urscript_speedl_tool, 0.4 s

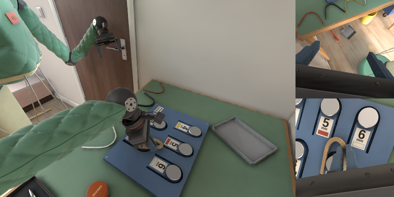R 14 440 319, 43 90 -2, -5 0 -100, 8. L -239 310 913, 32 68 -66, -93 12 -34, 110. Camera 500, -1 59 81, 100 1 0

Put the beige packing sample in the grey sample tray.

speedl(in_tool([0.127, 0.008, -0.099, 0.14, 0.09, 0.02]), a=5) # right
rq_move(254) # right
speedl(in_tool([0.000, 0.000, 0.000, 0.00, 0.00, 0.00]), a=5) # left
rq_move(0) # left
